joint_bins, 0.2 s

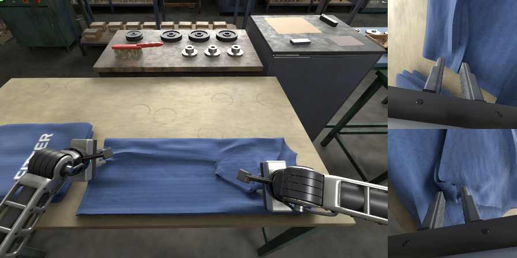R joints 32 56 -73 129 -159 77 -15, 345 -193 844, 42 0 -91, 91 -1 42, 26. L joints -7 28 -4 112 -161 64 -75, 446 303 836, 61 0 -79, -79 1 -61, 26. Torso joints 476. Base. Head 0 49. Camera 118 0 1347, 66 0 -75, 0 -100 0

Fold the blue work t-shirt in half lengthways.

130 130 130 134 137 134 127 61 127 131 130 135 133 140 130 61 128 128 128 128 128 128
